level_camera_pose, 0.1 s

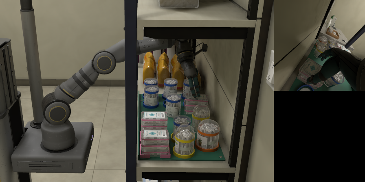R 230 536 1236, 34 94 -6, -18 0 -98, 69, tips 13 -2 105, 18 80 106, 3 80 105. Base. Camera 631, 0 40 92, 100 0 0
R557634559534594494482500402069t500500500i500500500m500500500 B500500500

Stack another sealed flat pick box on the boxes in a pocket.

hold
